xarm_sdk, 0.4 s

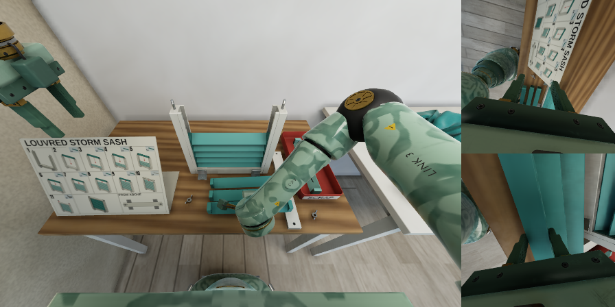R 370 -66 772, 42 -5 -90, 91 2 42, 42. L 415 336 1122, 0 0 -100, 100 0 0, 53. Base. Head 0 50. Camera 163 0 1319, 64 0 -77, 0 -100 0
right.set_servo_cartesian([370.2, -66.4, 771.9, 154.9, 3.3, 89.9])
right.set_gripper_position(328)
left.set_servo_cartesian([415.0, 335.7, 1121.7, -179.9, 0.1, 90.0])
left.set_gripper_position(411)
base.move(0.0, 0.0, 0.0)
head.move(-0.1, 50.0)

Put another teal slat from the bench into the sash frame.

right.set_servo_cartesian([392.4, -52.0, 864.5, 155.0, 3.2, 90.0])
right.set_gripper_position(252)
left.set_servo_cartesian([414.8, 335.6, 1121.8, -179.9, 0.1, 90.0])
base.move(0.0, 0.1, 0.0)
head.move(0.0, 50.0)
